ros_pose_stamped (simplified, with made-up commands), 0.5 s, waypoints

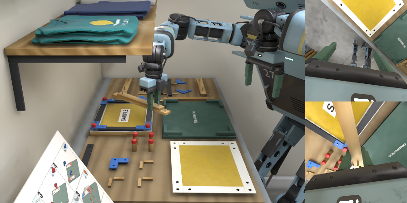R 597 -178 118, 1 1 -100, -93 -36 -1, 29. L 396 174 276, 0 0 -100, 0 -100 0, 110. Base. Camera 1154 919 655, -41 -82 -39, -89 45 -1
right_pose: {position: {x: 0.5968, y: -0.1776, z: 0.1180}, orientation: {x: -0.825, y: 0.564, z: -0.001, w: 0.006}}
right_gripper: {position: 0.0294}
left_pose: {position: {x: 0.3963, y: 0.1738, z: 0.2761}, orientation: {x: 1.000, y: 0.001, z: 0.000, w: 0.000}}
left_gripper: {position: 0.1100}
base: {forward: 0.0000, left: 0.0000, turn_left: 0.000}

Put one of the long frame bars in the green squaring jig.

right_pose: {position: {x: 0.4402, y: -0.1018, z: 0.1088}, orientation: {x: -0.647, y: 0.763, z: 0.002, w: 0.003}}
right_gripper: {position: 0.0000}
left_pose: {position: {x: 0.3959, y: 0.1740, z: 0.2763}, orientation: {x: 1.000, y: 0.001, z: 0.000, w: 0.000}}
base: {forward: -0.0001, left: 0.0003, turn_left: 0.000}
